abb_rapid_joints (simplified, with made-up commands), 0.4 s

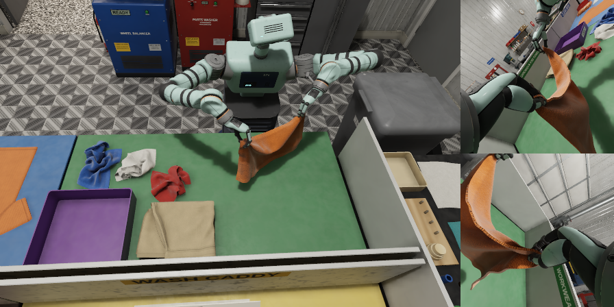R joints 97 65 -49 90 120 -69 1, 614 -123 1119, 32 17 -93, 40 87 30, 0, tips 15 35 104, 18 49 106, 3 45 105. L joints 127 92 -80 130 110 -57 53, 460 132 1118, 22 -19 -96, -75 59 -29, 0, tips 16 -39 104, 16 -49 107, 4 -40 103. Torso joints 162. Base. Camera 1247 -248 1953, -58 7 -81, 5 100 5
T_ROB_R: MoveAbsJ [97.0,65.2,-48.6,89.9,120.3,-69.5,1.0], v10, fine, tool0;
T_ROB_R: g_MoveTo 0.0;
T_ROB_R: Set_thumb [14.5,35.1,103.9];
T_ROB_R: Set_index [17.7,49.1,105.7];
T_ROB_R: Set_middle [3.4,45.3,104.8];
T_ROB_L: MoveAbsJ [127.3,92.0,-80.4,129.8,109.8,-56.7,53.4], v10, fine, tool0;
T_ROB_L: g_MoveTo 0.0;
T_ROB_L: Set_thumb [15.9,-38.6,103.5];
T_ROB_L: Set_index [16.5,-48.8,106.6];
T_ROB_L: Set_middle [3.9,-40.0,102.5];
Set_torso [161.6];
Set_base [0.0,0.0,0.0];

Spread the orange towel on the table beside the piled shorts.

T_ROB_R: MoveAbsJ [101.1,56.7,-51.5,80.7,114.8,-73.2,-6.0], v150, fine, tool0;
T_ROB_R: Set_thumb [14.6,48.8,98.2];
T_ROB_R: Set_index [16.9,37.5,101.5];
T_ROB_R: Set_middle [3.6,40.7,102.8];
T_ROB_L: MoveAbsJ [131.8,90.9,-81.0,133.4,113.6,-66.7,64.7], v80, fine, tool0;
T_ROB_L: Set_thumb [14.9,-52.5,97.5];
T_ROB_L: Set_index [16.3,-32.4,100.0];
T_ROB_L: Set_middle [4.1,-39.2,101.9];
Set_base [0.0,0.2,0.0];
